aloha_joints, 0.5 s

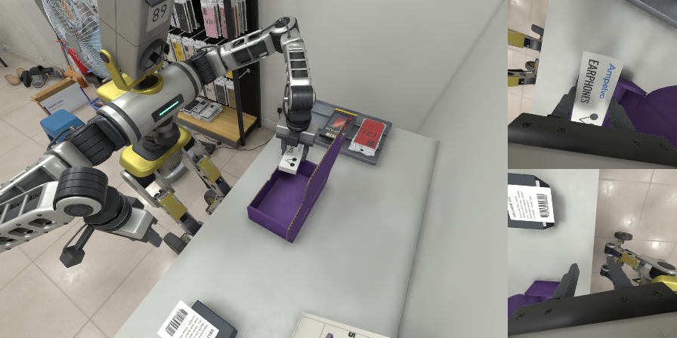R joints 118 75 -92 120 -68 105 -61, 331 -303 201, 0 7 -100, -94 -34 -2, 51. L joints 115 36 -111 97 -71 82 -23, 459 157 123, 0 0 -100, 98 20 0, 55. Torso joints 314. Base. Camera 668 -326 702, -38 49 -78, 82 57 -4
[1.999, 0.630, -1.940, 1.691, -1.242, 1.429, -0.399, 0.50, 2.065, 1.313, -1.605, 2.088, -1.179, 1.840, -1.072, 0.46, 0.314, 0.000, 0.000, 0.000]

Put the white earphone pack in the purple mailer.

[1.997, 0.627, -1.940, 1.687, -1.243, 1.428, -0.400, 0.48, 2.066, 1.314, -1.604, 2.091, -1.177, 1.842, -1.070, 0.46, 0.314, 0.000, 0.000, -0.175]
